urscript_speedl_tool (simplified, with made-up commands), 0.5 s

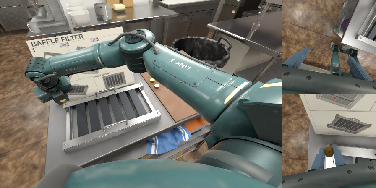R -343 415 365, -22 94 26, 77 0 64, 24. L -394 250 47, -1 100 0, 87 1 50, 110. Base. Head -30 46. Camera 489, 0 72 69, 100 0 0

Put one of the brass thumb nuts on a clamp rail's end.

right: speedl(in_tool([-0.006, -0.001, 0.016, 0.00, 0.00, 0.00]), a=5)
right: rq_move(254)
left: speedl(in_tool([0.000, 0.000, 0.000, 0.00, 0.00, 0.00]), a=5)
left: rq_move(0)
set_base([0.000, 0.000, 0.000])
set_head([0.00, 0.00])
